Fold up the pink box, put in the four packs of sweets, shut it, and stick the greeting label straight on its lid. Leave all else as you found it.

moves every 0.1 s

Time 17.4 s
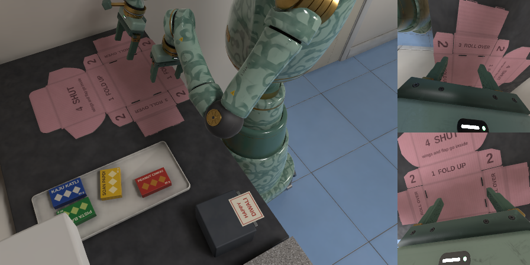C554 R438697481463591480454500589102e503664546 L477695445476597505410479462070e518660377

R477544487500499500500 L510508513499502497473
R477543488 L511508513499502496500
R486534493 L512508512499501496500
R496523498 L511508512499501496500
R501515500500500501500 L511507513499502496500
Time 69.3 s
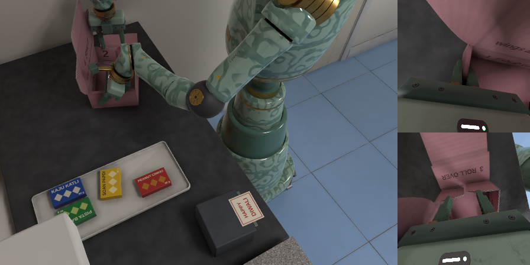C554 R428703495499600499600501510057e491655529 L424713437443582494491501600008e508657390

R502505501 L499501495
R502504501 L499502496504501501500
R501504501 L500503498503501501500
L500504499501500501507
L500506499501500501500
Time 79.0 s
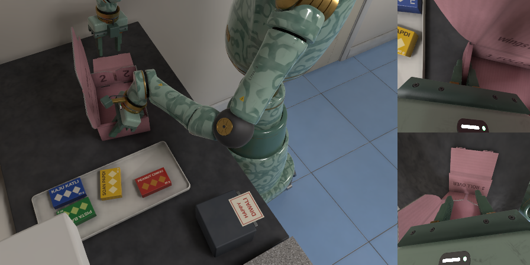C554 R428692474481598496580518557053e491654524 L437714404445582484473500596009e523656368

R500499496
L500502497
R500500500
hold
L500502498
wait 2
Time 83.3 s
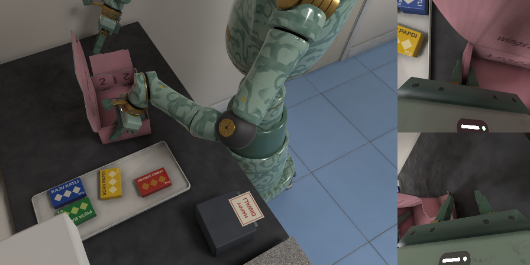C554 R411706492453575453476540588052e495653558 L438714402445582483473502596009e523656366

R503506494498499498500
R503503488486500495500
R506502479474500492500
R508499472475500493500
R509495467483501496500
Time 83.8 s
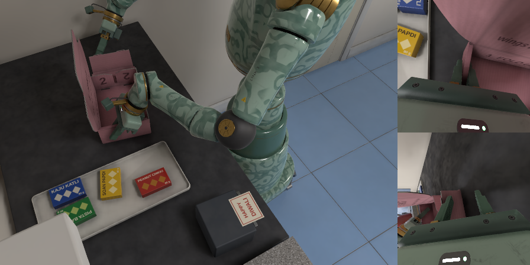C554 R413708486459564435480563575052e497656554 L438714403445582483473501596009e523656366

R509493466490500498500
R509491468495500499500
R508489472499500500500
R507487475503500501500
R507488477506499501500
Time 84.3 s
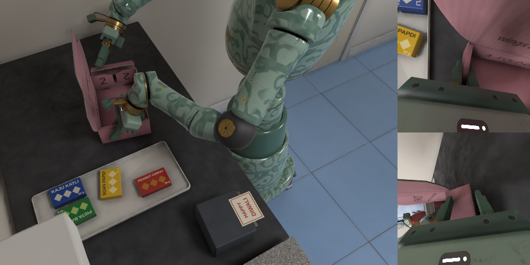C554 R418702468460557428481572567052e497658549 L438714403445582484473501596009e523656366

R507492477509499502496
R507497475516499504500e494500480
R507501476522500506491
R505507483529500508500
R502511493533500509493
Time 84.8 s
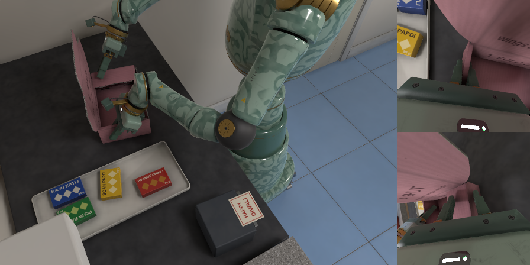C554 R422701456455572446476549584044e493657538 L438714403445582484473501596009e523656366

R499516501530500509500
R499521502524500507500
R499524505521500505500
R499521507518500504500
R499512506510500503500
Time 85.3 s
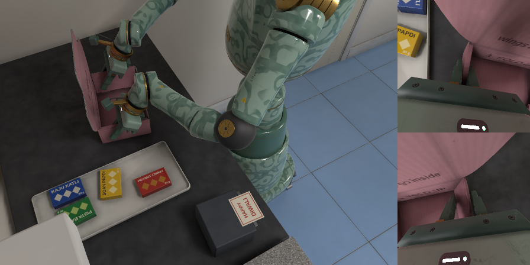C554 R422710456444582485473500596037e492655523 L438714403445582484473501596009e523656366

R500504505503500501463
R499502506498500499500
R498501507495500498500
R500501502493500498500
R499500502494500498500
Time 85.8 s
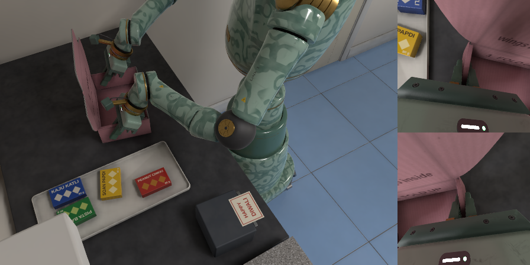C554 R421711458445582483474502596010e492656526 L438714403445582484474501596009e523656366

hold
R499501502499500499500
R500501501501499500500
R500502501502499500500
R500501501502499500500
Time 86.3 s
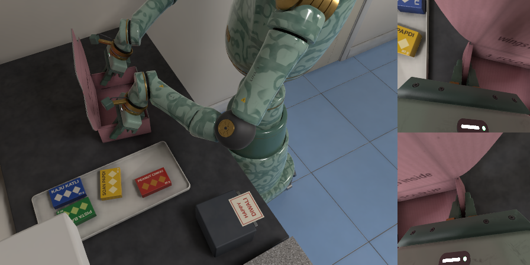C554 R421712459444582485474500597009e492656526 L438714404445582484473501596009e523656367

hold
hold
hold
R500503500
R500506499
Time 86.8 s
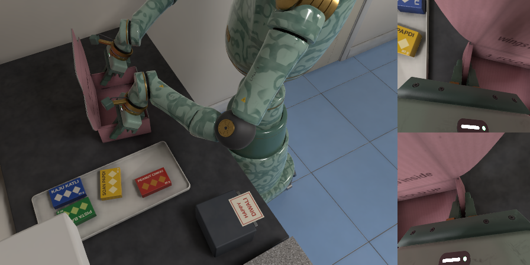C554 R421712459444582486474499596008e492656525 L438714404445582484473501596009e523656367

R500509499
R500511499
R500513499
R500515499
R500516500501500500500
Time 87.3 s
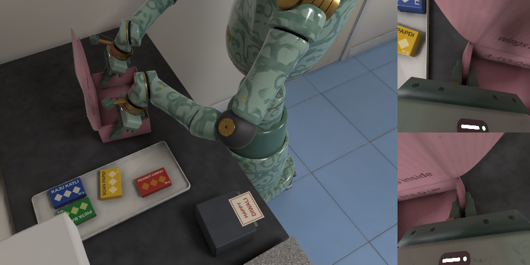C554 R421712459444582485473499596009e492656525 L438714404445582484473501596009e523656367

R500517500502500500500
hold
hold
R500512499501500500500
R500508499500500499510
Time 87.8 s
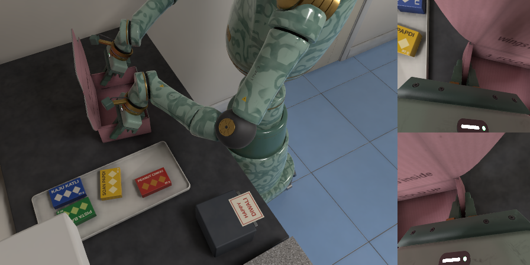C554 R421712459444582486473499596009e492656525 L438714404445582484473501596009e523656367

R500504499
R499500499500500500500
hold
hold
R499500500500500501491
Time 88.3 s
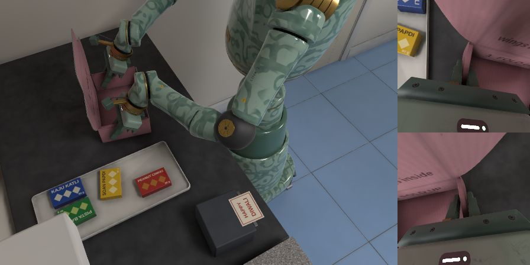C554 R421712458445582485473499596019e492656525 L438714404445582484473501596009e523656367

hold
R499500501
hold
hold
hold
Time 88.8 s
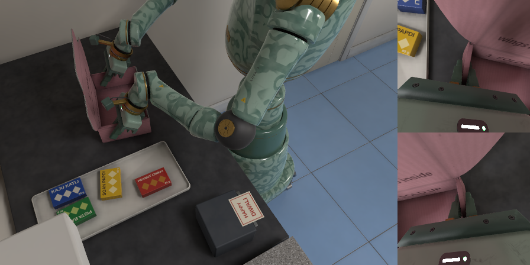C554 R421712459445582485473499596011e492656525 L438714404445582484473501596009e523656367

R500500500500500500497
hold
hold
hold
hold
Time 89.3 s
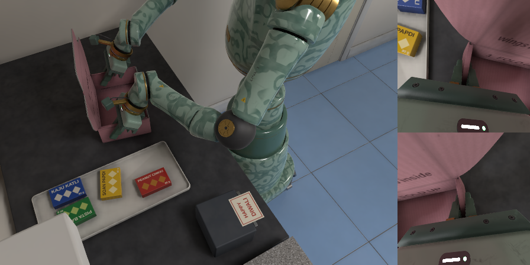C554 R421712459445582485473499596009e492656525 L438714404445582484473501596009e523656367

hold
hold
R500500499500500500504
hold
hold
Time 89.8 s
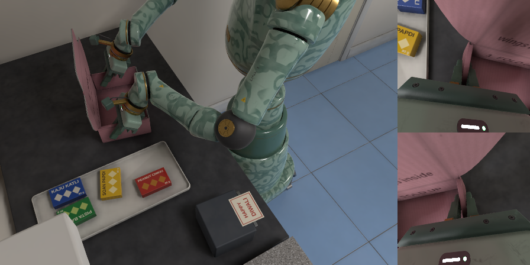C554 R421712458445582485473500596013e492656525 L438714404445582484473501596009e523656367

R499500501500500500496
hold
hold
hold
hold
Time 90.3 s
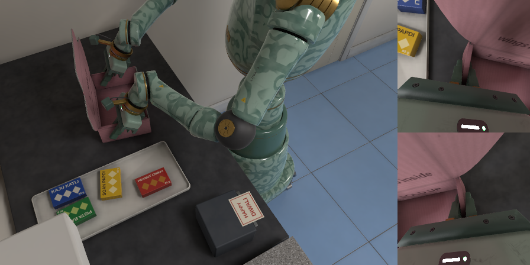C554 R421712459445582485473500596010e492656525 L438714404445582484473501596009e523656367

R500503500502500501500
R500506500
R500508500
R500511500
R500513500
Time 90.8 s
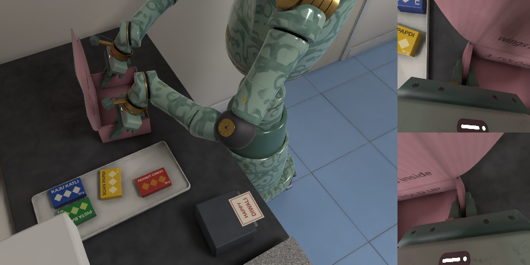C554 R421712459444582486474499596010e492656525 L438714404445582484473501596009e523656367

R500514500
hold
hold
hold
hold
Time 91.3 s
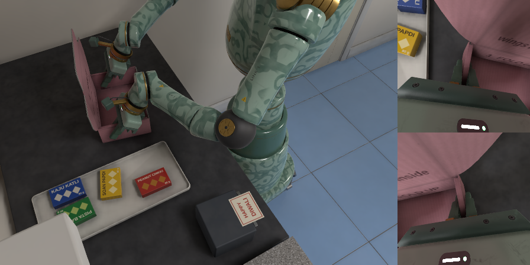C554 R421713459446583487474498597010e492655524 L438714404445582484473501596009e523656367

hold
hold
hold
hold
hold
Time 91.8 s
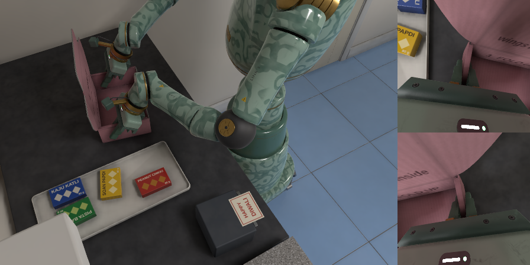C554 R421713459446583487474498597010e492655523 L438714404445582484473501596009e523656367

hold
hold
hold
R499511500503499503505
R498513501507499504500
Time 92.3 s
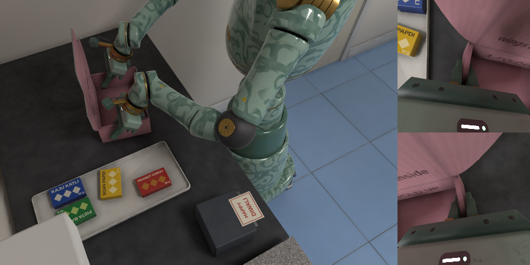C554 R421714459446583488474496596015e492655523 L438714404445582484473501596009e523656367

R498513501507499505500
R498512501505500506500
R498512500
R498511500
R498507499496502504500
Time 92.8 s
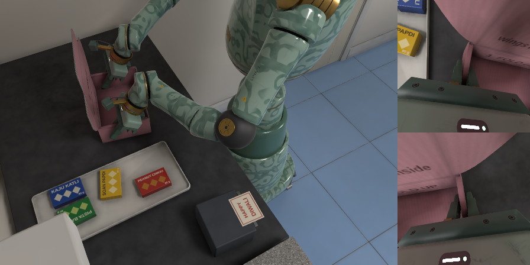C554 R421714459446584494471489595015e491655520 L438714404445582484473501596009e523656367

R498502498492502503517
R498498498492502503500
R498495499494502503500
R498496500496501503500
hold
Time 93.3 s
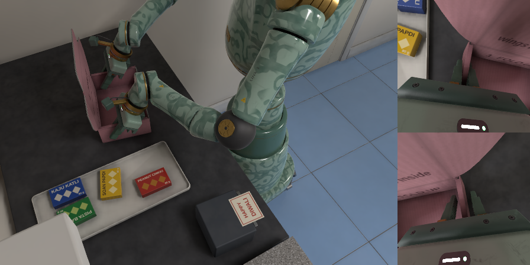C554 R421712459445582486473499596032e492656525 L438714404445582484473501596009e523656367

R500500500
hold
R502497500500500500500 L499502499500500502523
R513481503
R524465509499502499500 L500498499
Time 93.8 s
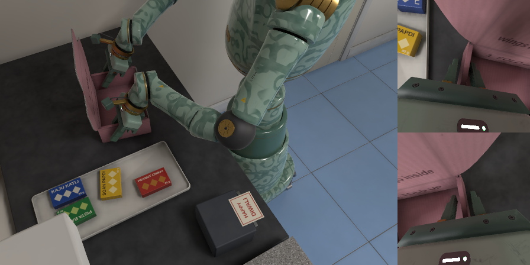C554 R423709459444582485473499596032e492657528 L438714404445582484473500596032e523656366

R527460516494509498500e513512524 L512480502
R524461521489517498500 L527461504500499501500
R519461524485523497500 L535455496503496498500
R513462525482526496514 L536456485507492496540
R503462522481528495500 L534459475508491493500
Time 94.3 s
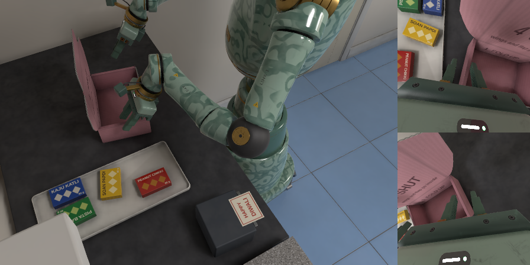C554 R435687471443581485506523597034e501663539 L452696401447584485467496594041e531651357

R493460517481528495500 L532461469508491490500
R485458513481528495500 L527461464507494486500
R480457512481527495500e495497473 L522461460506497482500
R477456511481527496500 L519462458505499480500
R479459509482525496500 L518462456505500480500
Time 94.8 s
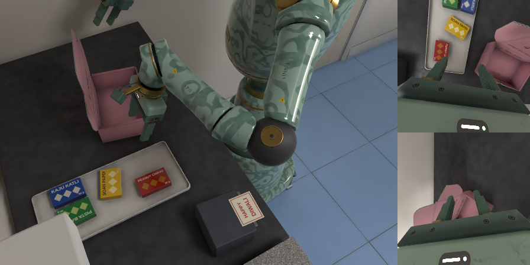C554 R427664479442580484553552566046e500663528 L465675381473596492456496590072e537630341

R488475506489516498500 L517462456505499480500
R496492502 L516464459505499481500
R499499501500501500500 L510477475504500488500
L504491492
hold
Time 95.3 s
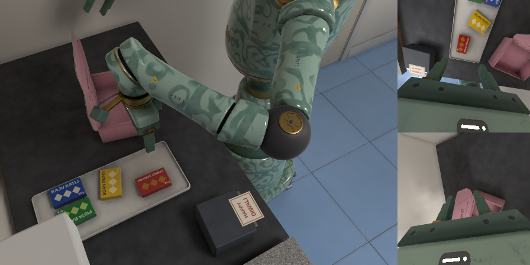C554 R424657480441580484563557553046e498661524 L471662365498600499455500589072e538618337

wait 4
L501499500
hold
hold
hold
R500501500 L500501500
R500505500e499505502 L500505500e499505500
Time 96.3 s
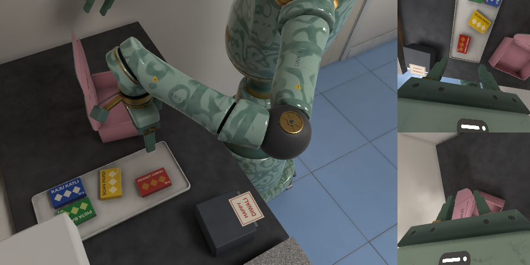C554 R424658480441579484563557553046e498661524 L471662365498600499455500589072e538618337

R500511500e498512503 L500511500e498510499
R500517500e497518502 L500517500500500499500e498514498
R500521500e497521503 L500521500e499516498
R500525500e498523506 L500525500e500518498
R500524500e498522505 L501524500e500519498
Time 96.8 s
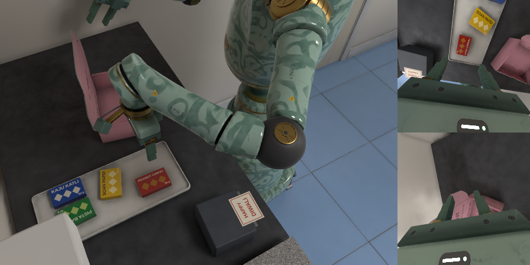C554 R423668480441580485563557553046e497671526 L471672365499600499455501589072e538626336

R501521501e498522502 L501521501e500518498
R501520500e497522501 L500519501e499517498
R500520500e497522500 L500520500e499518498
R500520501e497522500 L500520500e499518498
R500520500e497522501 L501520500e499518498
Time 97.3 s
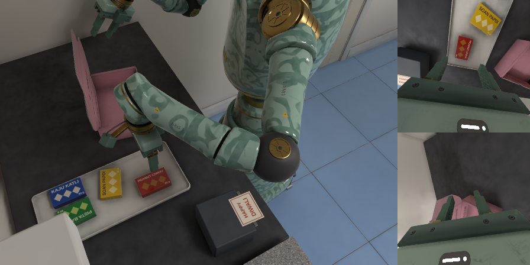C554 R424679480441579484563557553046e496684527 L471683365499600499455501589072e537636335

R500521500e496522501 L501521500e499518498
R500520500e496523500 L500521500e499518498
R500520500e496523498 L500520500e498518498
R500520500e497523499 L500520500e499519498
R501519500e497522499 L501519501e499518498
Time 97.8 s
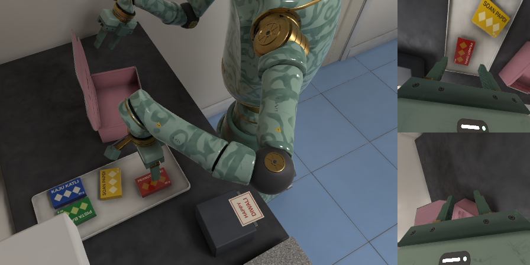C554 R423692480441579484563557553046e494696527 L471696365499600499455501589072e537646334

R501519501e497522499 L501518501e499516498
R500519501e496522499 L500518500e499516498
R500519500e496522499 L500520500e499517498
R501517500e496522498 L501518500e499516498
R501512500e495521494 L501513500e500514498
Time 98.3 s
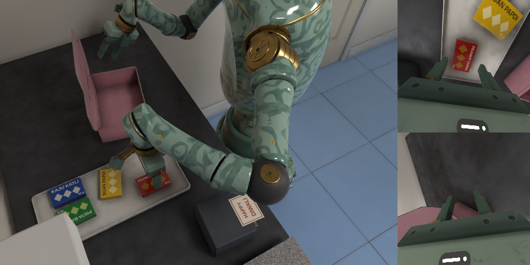C554 R424702480441580484563557553046e492709526 L471706365499600499455501589072e537656333

R501506500e495514495 L501506501e500509498
L501501500
R501499500
hold
L500501501500500500500
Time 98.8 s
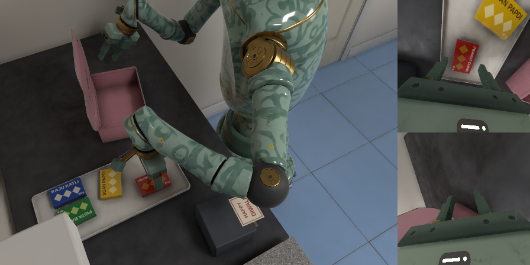C554 R424704480441579484563557553046e491712525 L472708365499600499455501589072e537658332

hold
L500503500
L500511500
L500518500
L500521500501501499500
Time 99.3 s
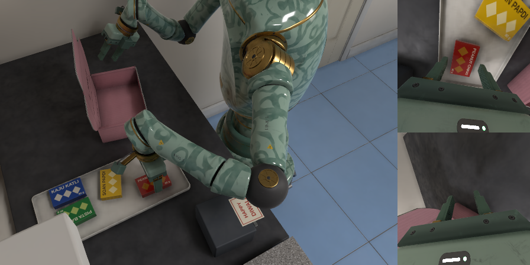C554 R424704480441579484563557553046e491712525 L471713365499600499455501589072e537659332

L500519500
L501512500
L501505500500500500482
hold
L500500501
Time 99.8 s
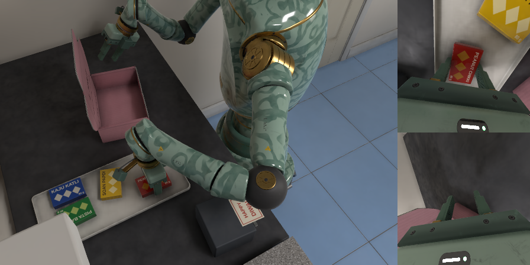C554 R424704480441579484563557553046e491712525 L471718365500600500456500590055e537661333

hold
L499492502500499501500
L497470508501497503500
L493453517502494507500
L486453531505489512500
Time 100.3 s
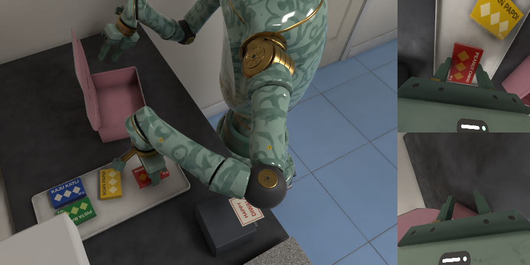C554 R424704480441579485563557553046e491712525 L470707369494600501451496587055e536658332

L481463541507483513500
L481477541507475509500
L482487537508468504500
L483494535509464500500
L484498534509463498500
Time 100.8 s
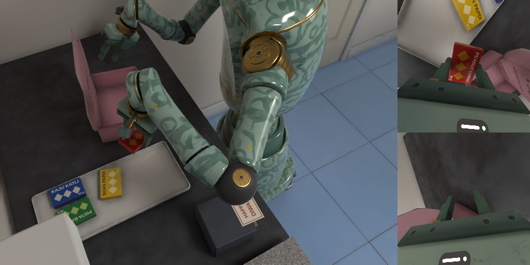C554 R424704480441580485563557553046e491712525 L459695390478597505417479551055e520663337

L484499534509463497500
L484500534509462497500
L485501533509462498500
L484502536507466497500
L480505543504478493500
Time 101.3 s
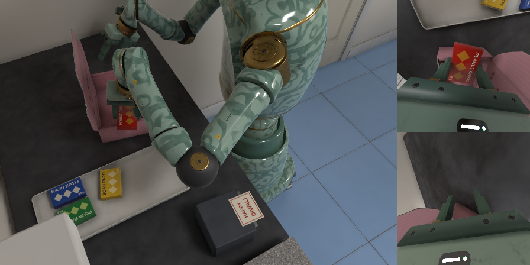C554 R424704480441579485563557553046e491712525 L451695407479598505403480488055e500662348

R500500501 L479507543501490492500
L488504526499496495500
L498500507500499499500
hold
hold
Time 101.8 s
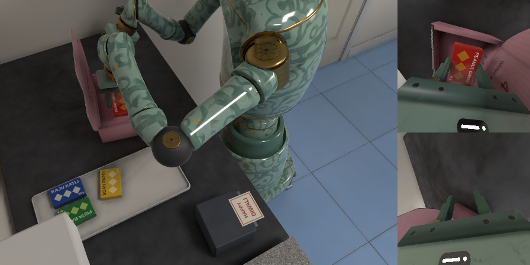C554 R424704480441579484563557553046e491712525 L445698420487599503404488473055e488660358

hold
hold
hold
L500516500498500493500
L498532501496500486500e490514515
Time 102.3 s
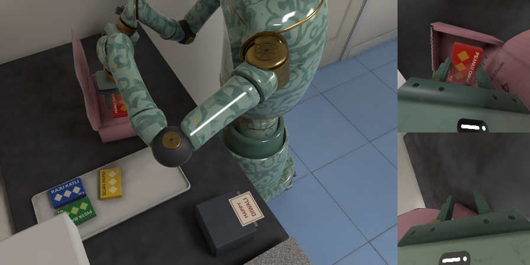C554 R424704480441579484563557553046e491712525 L444700420491600502404492473055e487661359

L498538501497500490500
L500535500
L501524499500500500500
L501513500
L500506500
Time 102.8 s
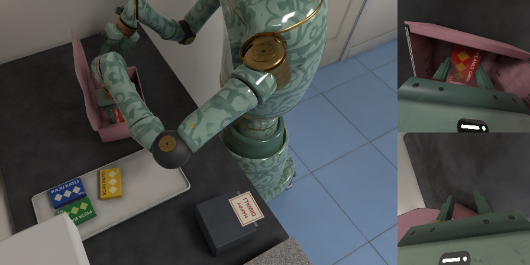C554 R424704480441579484563557553046e491713525 L444716421500600500404500474055e487671363

L500503500500500500512
L501501500
hold
hold
L500496500
